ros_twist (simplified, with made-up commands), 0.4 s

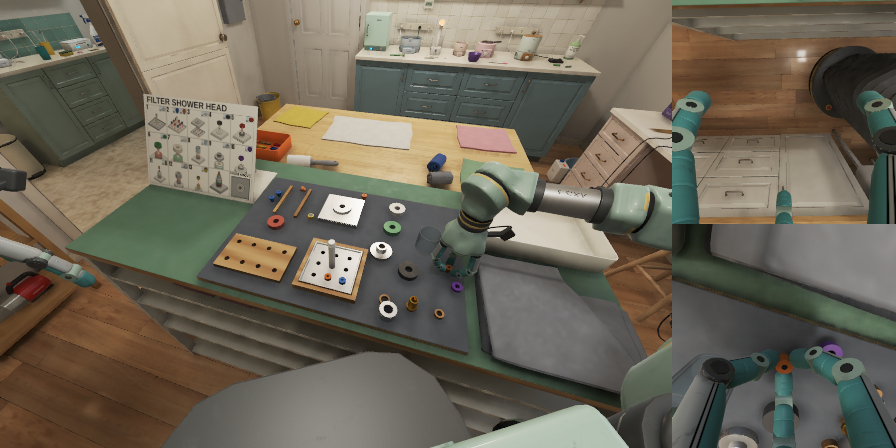R 405 -369 43, 0 0 -100, -75 66 0, 12, tips 0 -14 146, 13 7 146, -12 7 146. L 367 355 261, 0 0 -100, 0 -100 0, 142, tips 0 82 147, 71 -41 147, -71 -41 147. Base. Head -13 45. Camera 104 -18 557, 69 -15 -70, -22 -98 0

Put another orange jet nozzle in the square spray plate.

right_twist: {linear: {x: 0.041, y: 0.182, z: 0.038}, angular: {x: 0.00, y: 0.00, z: 0.31}}
right_gripper: {position: 0.000}
right_thumb: {thumb_x: 0.000, thumb_y: 0.004, thumb_z: 0.001}
right_index: {index_x: -0.003, index_y: -0.001, index_z: -0.001}
right_middle: {middle_x: 0.000, middle_y: 0.000, middle_z: 0.000}
left_twist: {linear: {x: 0.000, y: 0.000, z: 0.000}, angular: {x: 0.00, y: 0.00, z: 0.00}}
left_gripper: {position: 0.142}
left_thumb: {thumb_x: 0.000, thumb_y: 0.000, thumb_z: 0.000}
left_index: {index_x: 0.000, index_y: 0.000, index_z: 0.000}
left_middle: {middle_x: 0.000, middle_y: 0.000, middle_z: 0.000}
cmd_vel: {linear: {x: 0.000, y: 0.000}, angular: {z: 0.000}}
head: {pan: 0.00, tilt: 0.00}
